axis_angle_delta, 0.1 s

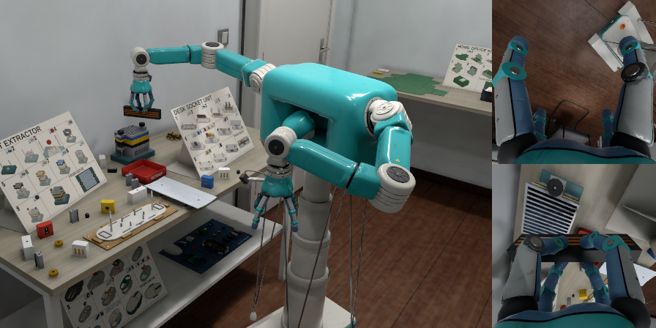R 288 -716 229, -1 -1 -100, 14 99 -1, 24, tips 0 -18 122, 19 0 122, 0 19 122, -19 0 122. L 438 224 218, 0 0 -100, 0 -100 0, 126, tips 0 73 123, 73 0 123, 0 -73 123, -73 0 123. Base. Camera 1304 1055 912, -61 -68 -41, -75 66 4

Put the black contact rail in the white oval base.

right position: 3.5 2.0 0.2; rotation: 0.13 -0.08 0.99 4.0; gripper: 0.9; thumb: 0.0 1.6 -0.8; index: -2.2 -0.1 -1.2; middle: 0.0 -2.2 -1.2; ring: 2.2 -0.1 -1.3
left position: 0.0 0.0 0.0; rotation: -0.05 0.99 -0.10 0.1
base: 0.0 0.0 0.0
